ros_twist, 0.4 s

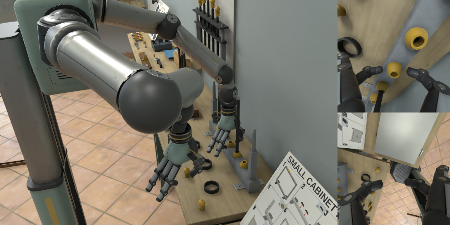R 316 -297 998, 0 0 -100, -93 -37 0, 44, tips 0 -32 129, 23 96 135, 0 30 131, -23 102 129. L 591 47 830, 1 -15 -99, 93 37 -5, 48, tips 0 36 130, 23 -98 133, 0 -30 131, -23 -96 135. Base. Camera 178 -1009 1618, 14 87 -48, 98 -20 -8

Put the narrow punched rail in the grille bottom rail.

right_twist: {linear: {x: 0.000, y: 0.000, z: 0.000}, angular: {x: 0.00, y: 0.00, z: 0.00}}
right_gripper: {position: 0.044}
right_thumb: {thumb_x: 0.000, thumb_y: 0.000, thumb_z: 0.000}
right_index: {index_x: 0.000, index_y: 0.000, index_z: 0.000}
right_middle: {middle_x: 0.000, middle_y: 0.000, middle_z: 0.000}
right_ring: {ring_x: 0.000, ring_y: 0.000, ring_z: 0.000}
left_twist: {linear: {x: 0.000, y: 0.000, z: 0.000}, angular: {x: 0.00, y: 0.00, z: 0.00}}
left_gripper: {position: 0.043}
left_thumb: {thumb_x: 0.000, thumb_y: -0.015, thumb_z: -0.001}
left_index: {index_x: 0.000, index_y: -0.005, index_z: -0.003}
left_middle: {middle_x: 0.000, middle_y: 0.000, middle_z: 0.000}
left_ring: {ring_x: 0.000, ring_y: -0.005, ring_z: -0.001}
cmd_vel: {linear: {x: 0.000, y: 0.000}, angular: {z: 0.000}}
